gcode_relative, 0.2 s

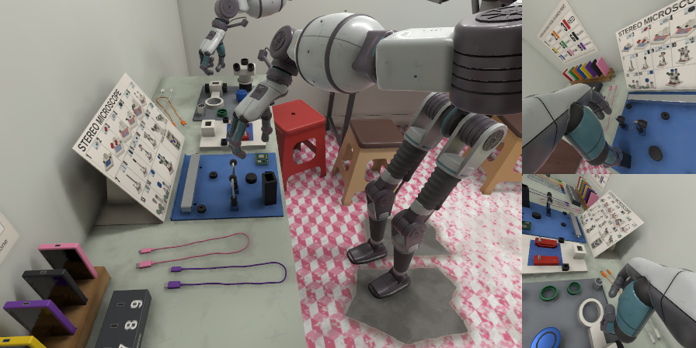R 661 -567 946, 0 0 -100, 86 51 0, 6, tips 24 39 133, 26 77 135, 9 54 92. L 682 32 995, 0 1 -100, -90 -44 -1, 74, tips 21 -13 153, 34 -109 155, 9 -107 155. Base. Camera 881 694 1478, -24 -72 -65, -95 32 -1

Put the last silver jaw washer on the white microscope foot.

T2 G91 G1 X12.0 Y6.6 Z-4.9 A0.2 B0.2 C-3.8 S56.0
T2 M100 (thumb) 0.0 -5.8 0.2
T2 M100 (index) 0.0 6.1 0.1
T2 M100 (middle) 0.0 7.7 0.0
